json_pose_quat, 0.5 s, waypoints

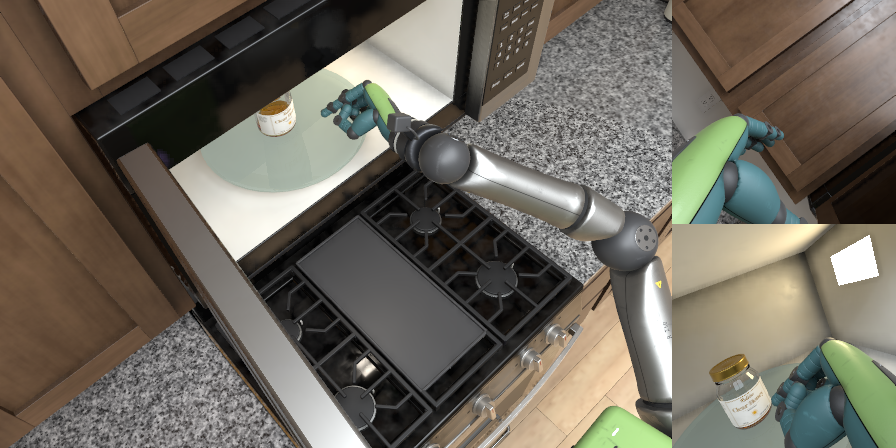R 742 -23 625, 64 66 -39, 77 -56 30, 0, tips 21 44 80, 17 48 125, 6 44 74, -10 40 66, -22 39 60. L 296 417 544, 84 -52 17, -49 -86 -15, 96, tips 15 12 123, 21 -106 124, 4 -106 125, -13 -107 122, -28 -104 102. Camera 115 267 1328, 51 -22 -83, -52 -85 -9
{"right": {"position": [0.742, -0.023, 0.625], "rotation": [0.129, -0.701, -0.450, -0.538], "gripper": 0.000, "thumb": [0.021, 0.044, 0.080], "index": [0.017, 0.048, 0.125], "middle": [0.006, 0.044, 0.074], "ring": [-0.010, 0.040, 0.066], "little": [-0.022, 0.039, 0.060]}, "left": {"position": [0.296, 0.417, 0.544], "rotation": [0.149, 0.604, -0.223, 0.750], "gripper": 0.096, "thumb": [0.015, 0.012, 0.123], "index": [0.021, -0.106, 0.124], "middle": [0.004, -0.106, 0.125], "ring": [-0.013, -0.107, 0.122], "little": [-0.028, -0.104, 0.102]}}

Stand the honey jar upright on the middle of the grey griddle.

{"right": {"position": [0.722, 0.004, 0.633], "rotation": [0.226, -0.691, -0.345, -0.594], "thumb": [0.022, 0.045, 0.080], "index": [0.017, 0.048, 0.124], "middle": [0.006, 0.043, 0.075]}}
